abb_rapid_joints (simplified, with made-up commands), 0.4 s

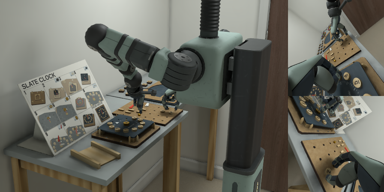R joints 141 120 23 141 55 36 -92, 318 -287 44, -1 0 -100, 96 27 -1, 30, tips 13 18 104, 20 61 105, 5 61 105, -9 34 55. L joints 109 7 52 116 18 17 -61, 372 -84 85, 1 0 -100, -34 94 -1, 0, tips 18 -37 67, 15 -39 104, 5 -36 62, -8 -34 55. Torso joints 769. Base. Camera -424 1337 741, 45 -83 -34, -88 -48 0
T_ROB_R: MoveAbsJ [141.5,120.2,23.3,141.1,54.6,35.7,-92.2], v10, fine, tool0;
T_ROB_R: g_MoveTo 30.0;
T_ROB_R: Set_thumb [13.1,18.1,104.1];
T_ROB_R: Set_index [20.2,60.7,104.9];
T_ROB_R: Set_middle [5.5,60.7,104.8];
T_ROB_R: Set_ring [-8.8,33.8,55.1];
T_ROB_L: MoveAbsJ [109.4,6.8,51.6,115.6,18.1,17.1,-60.7], v10, fine, tool0;
T_ROB_L: g_MoveTo 0.0;
T_ROB_L: Set_thumb [18.0,-37.2,67.3];
T_ROB_L: Set_index [14.6,-39.2,104.3];
T_ROB_L: Set_middle [4.7,-36.2,62.4];
T_ROB_L: Set_ring [-8.1,-33.9,55.2];
Set_torso [769.3];
Set_base [0.0,0.0,0.0];

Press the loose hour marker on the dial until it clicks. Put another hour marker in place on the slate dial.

T_ROB_R: MoveAbsJ [141.8,124.8,21.0,138.1,51.6,35.9,-99.8], v50, fine, tool0;
T_ROB_R: g_MoveTo 30.3;
T_ROB_R: Set_thumb [12.9,17.4,104.1];
T_ROB_R: Set_middle [5.4,60.0,104.7];
T_ROB_R: Set_ring [-8.8,33.8,55.2];
T_ROB_L: MoveAbsJ [104.5,6.1,49.6,113.0,16.0,19.3,-64.4], v80, fine, tool0;
T_ROB_L: Set_thumb [18.0,-37.3,67.3];
T_ROB_L: Set_index [14.1,-40.1,105.0];
T_ROB_L: Set_ring [-8.2,-33.5,55.6];
Set_base [-0.1,0.1,0.0];
